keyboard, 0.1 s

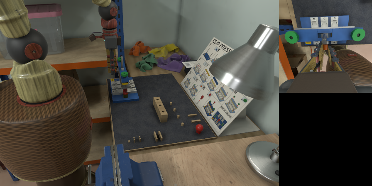R -132 453 900, 0 100 0, 20 0 -98, 14. Camera 551, 0 55 84, 100 0 0

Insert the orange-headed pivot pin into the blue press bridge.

> d1 x6
